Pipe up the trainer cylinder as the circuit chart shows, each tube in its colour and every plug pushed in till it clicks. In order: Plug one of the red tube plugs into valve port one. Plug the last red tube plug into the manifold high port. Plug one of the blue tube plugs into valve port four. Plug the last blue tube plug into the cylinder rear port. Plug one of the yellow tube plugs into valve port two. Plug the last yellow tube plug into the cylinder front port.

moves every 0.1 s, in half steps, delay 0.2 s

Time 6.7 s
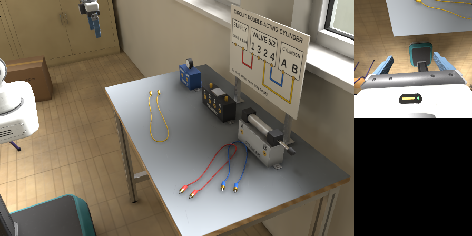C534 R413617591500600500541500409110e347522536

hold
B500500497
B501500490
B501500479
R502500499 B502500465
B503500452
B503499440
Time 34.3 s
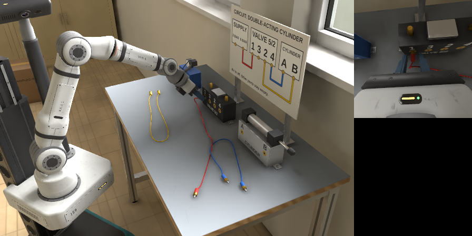C534 R522687568559576526540500408030e415602509

hold
hold
hold
hold
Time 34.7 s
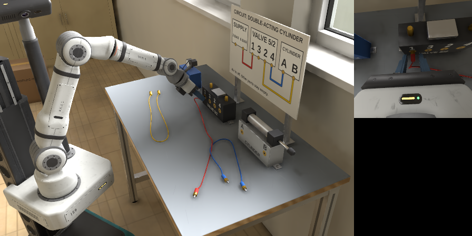C534 R522687568559576526540500408030e415602509

hold
hold
hold
hold
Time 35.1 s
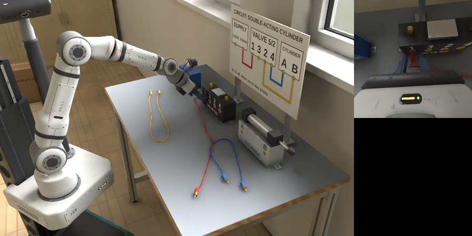C534 R522687568559576526540500408030e415602509

hold
hold
hold
hold
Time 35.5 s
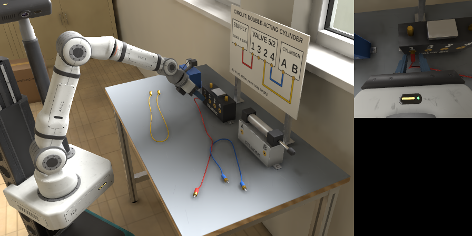C534 R522687568559577526540500408030e415602509

hold
hold
hold
hold
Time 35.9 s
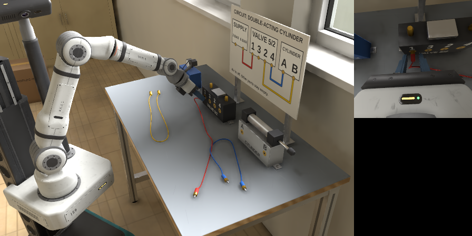C534 R522687568559576526540500408030e415602509

hold
hold
hold
hold
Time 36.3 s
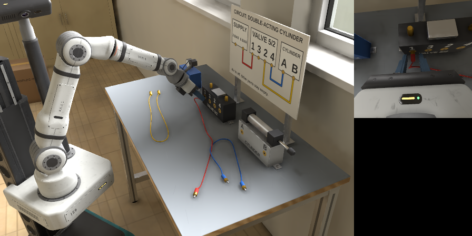C534 R522687568559576526540500408030e415602509

hold
hold
hold
hold
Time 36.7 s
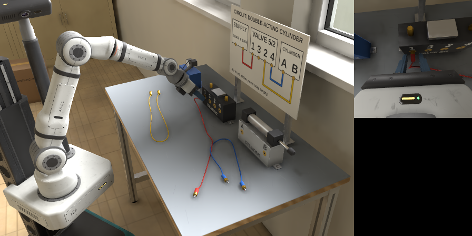C534 R522687568559577526540500408030e415602509

hold
hold
hold
hold
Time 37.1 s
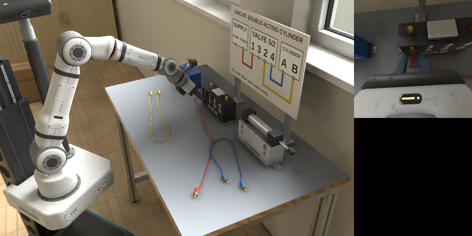C534 R522687568559577526540500408030e415602509

hold
hold
hold
hold
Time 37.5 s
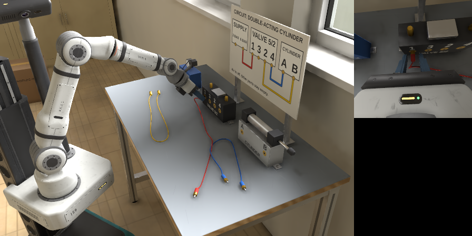C534 R522687568559577526540500408030e415602509

hold
hold
hold
hold
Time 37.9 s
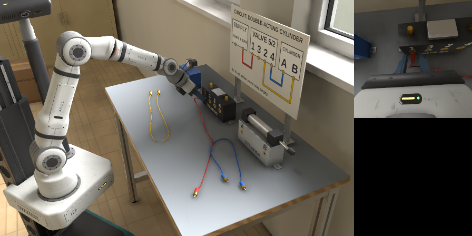C534 R522687568559577526540500408030e415602509

hold
hold
hold
hold
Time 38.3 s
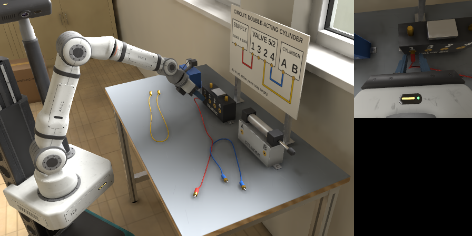C534 R522687568559577526540500408030e415602509

hold
hold
hold
hold
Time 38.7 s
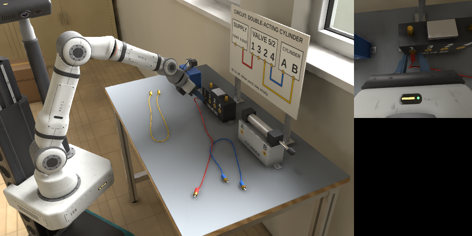C534 R522687568559576526540500408030e415602509

hold
hold
hold
hold
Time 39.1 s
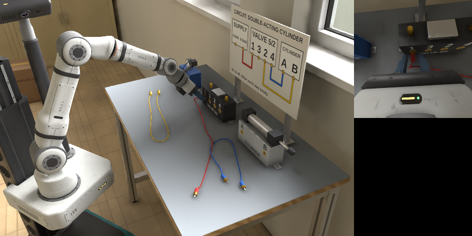C534 R522687568559576526540500408030e415602509

hold
hold
hold
hold
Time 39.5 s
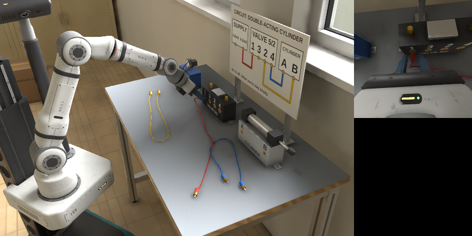C534 R522687568559576526540500408030e415602509

hold
hold
hold
hold
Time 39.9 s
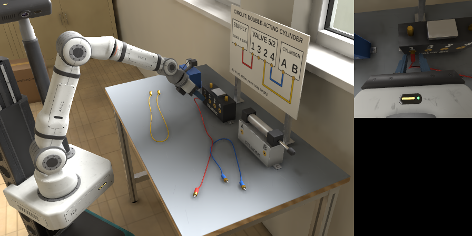C534 R522687568559576526540500408030e415602509

hold
R487476492
R474452476500502500500
R470444445500510500500
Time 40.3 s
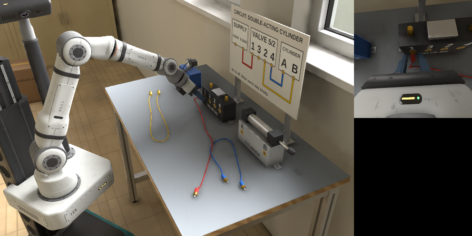C534 R520684567559577526540500408030e414601508

R477456419500518500500
R487468412500528500500
R493480418500536500500
R500490428500540500500
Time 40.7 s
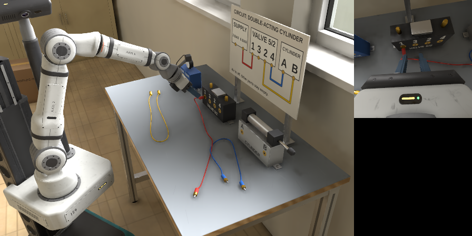C534 R516676552562576519528500404030e404596500

R501494430500540500500
R499496431497540499500
R500496432497540499500
R500498432500538500500
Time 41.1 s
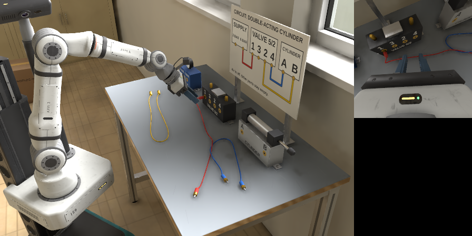C534 R516674537565576500500500400030e401595497

R500500432500538500500
R500500432499540498500
R499500433499540498500
R499502433500538500500
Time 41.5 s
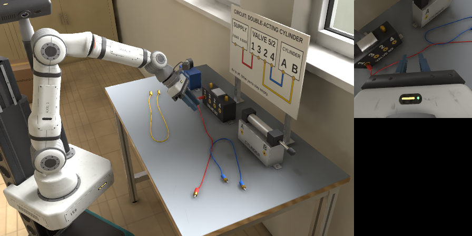C534 R516674521562576479467500405030e401595497

R497502432500538500500
R499504433498540501500
R497504435498540501500
R497506435500538500500
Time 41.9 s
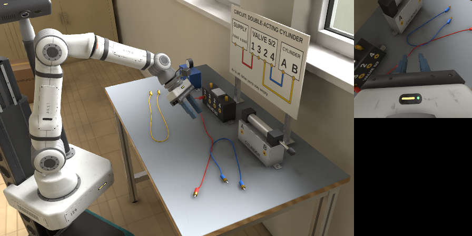C534 R516675508554576464445500417030e404595496

R496504433499538498500
R494506434499540498500
R495508436500540500500
R495508436498538501500
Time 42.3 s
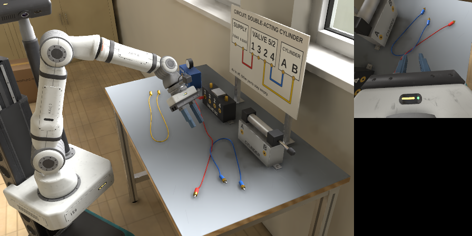C534 R515676492540576449421501439030e408597496

R495508436498538501500
R495508438500540500500
R495508438499540498500
R495510438497538499500
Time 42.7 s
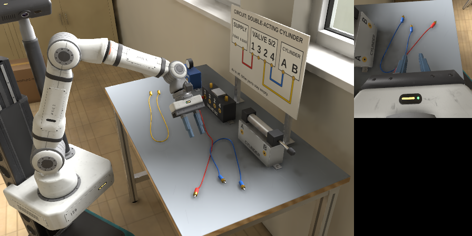C534 R514678478523576439407500464030e415599495

R495510438498538501500
R495510438500538500500
R495510438500538500500
R493512440500538500500
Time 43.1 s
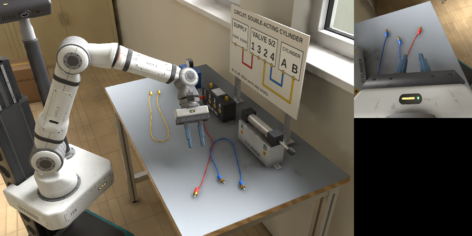C534 R513680465505576435400500492030e422602492

R495514438500538500500
R496514433497536499500
R495514428498532501500
R496512433500522500500
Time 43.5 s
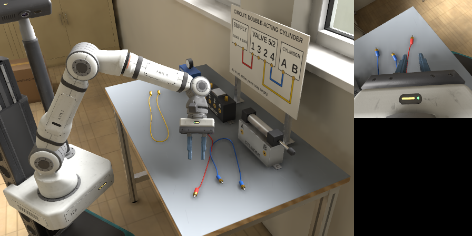C534 R512683451487575435402500520030e431607488

R499510441500512500500
R501508458
R501506473
R498502487499500498500
